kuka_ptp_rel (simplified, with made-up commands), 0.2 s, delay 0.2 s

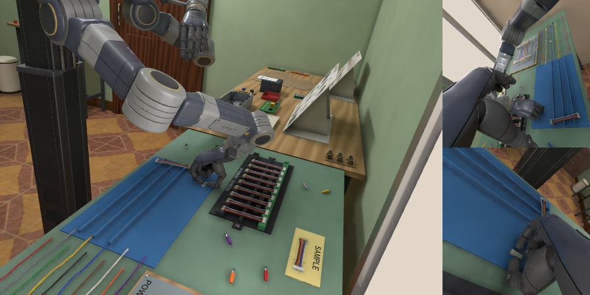R joints 30 70 -103 65 108 -93 -129, 408 -151 1, -2 1 -100, -96 28 2, 7, tips 18 31 106, 18 63 107, 6 43 75, -10 40 66, -21 39 60. L joints 40 67 -48 131 95 -84 4, 289 23 317, 4 -25 -97, -17 95 -26, 96, tips 15 12 123, 21 -106 124, 4 -106 125, -13 -107 122, -28 -104 102. Torso joints 583. Base. Camera 487 -895 490, -6 90 -44, 98 12 12

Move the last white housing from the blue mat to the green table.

R: PTP_REL {A1 -0.17, A2 -0.08, A3 0.03, A4 -0.16, A5 -0.02, A6 0.03, A7 0.01}
R: GRIP(0.4)
R: SET_thumb({thumb_x 0.0, thumb_y 5.1, thumb_z -0.2})
R: SET_index({index_x 0.0, index_y -4.1, index_z -0.1})
